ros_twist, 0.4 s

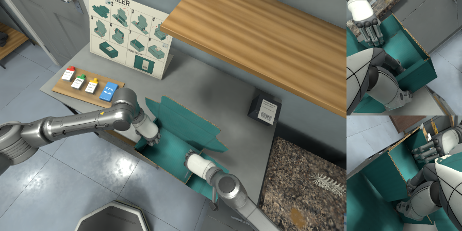R 605 -265 30, 42 -7 -90, 17 98 0, 0, tips 17 42 134, 24 56 135, 6 54 135, -11 52 129. L 627 -38 28, 2 9 -100, 25 96 9, 17, tips 16 -37 132, 25 -69 134, 7 -70 134, -11 -71 130. Base. Camera 452 -132 738, 41 2 -91, 31 -94 12

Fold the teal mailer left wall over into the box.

right_twist: {linear: {x: 0.000, y: 0.000, z: 0.000}, angular: {x: 0.00, y: 0.00, z: 0.00}}
right_gripper: {position: 0.000}
right_thumb: {thumb_x: 0.000, thumb_y: 0.000, thumb_z: 0.000}
right_index: {index_x: -0.002, index_y: -0.002, index_z: -0.002}
right_middle: {middle_x: 0.000, middle_y: 0.000, middle_z: 0.000}
right_ring: {ring_x: 0.000, ring_y: 0.000, ring_z: 0.000}
left_twist: {linear: {x: 0.005, y: 0.013, z: 0.002}, angular: {x: -0.39, y: 0.09, z: 0.00}}
left_gripper: {position: 0.000}
left_thumb: {thumb_x: -0.002, thumb_y: -0.012, thumb_z: -0.005}
left_index: {index_x: 0.000, index_y: 0.012, index_z: -0.004}
left_middle: {middle_x: 0.000, middle_y: 0.008, middle_z: -0.001}
left_ring: {ring_x: 0.000, ring_y: 0.004, ring_z: 0.000}
cmd_vel: {linear: {x: 0.000, y: 0.000}, angular: {z: -0.002}}
